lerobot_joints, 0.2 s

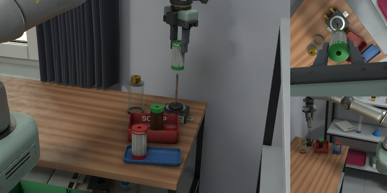R joints 14 75 -21 27 21 81 13, 736 -240 950, 0 0 -100, -60 -80 0, 40. Torso joints 580. Base. Camera -535 -497 1336, 88 25 -40, 28 -96 2
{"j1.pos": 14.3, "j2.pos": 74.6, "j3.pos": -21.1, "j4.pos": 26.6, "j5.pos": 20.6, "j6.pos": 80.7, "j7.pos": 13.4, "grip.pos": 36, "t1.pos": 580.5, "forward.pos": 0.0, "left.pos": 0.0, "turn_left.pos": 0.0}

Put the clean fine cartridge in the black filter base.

{"j1.pos": 15.4, "j2.pos": 78.4, "j3.pos": -20.9, "j4.pos": 19.9, "j5.pos": 20.7, "j6.pos": 82.8, "j7.pos": 14.6, "grip.pos": 0, "t1.pos": 580.6, "forward.pos": -0.1, "left.pos": 0.0, "turn_left.pos": 0.0}
